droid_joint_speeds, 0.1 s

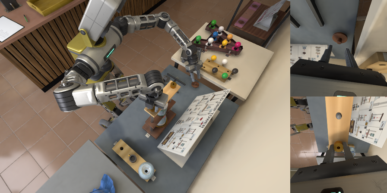R joints 137 33 -124 84 128 -91 129, 467 -201 1077, 0 0 -100, 100 1 0, 28. L joints 78 52 -95 78 92 -40 -11, 600 270 792, 48 -32 -82, 56 83 0, 41. Torso joints 332. Base. Camera 586 -487 1729, -23 43 -87, 90 44 -2

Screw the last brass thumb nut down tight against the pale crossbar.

[0.19, -0.12, -0.32, -0.01, 0.23, 0.14, 1.73, 0.82, 0.01, 0.00, 0.00, 0.01, 0.00, -0.01, 0.01, 0.63, -0.005, 0.000, 0.000, 0.00]
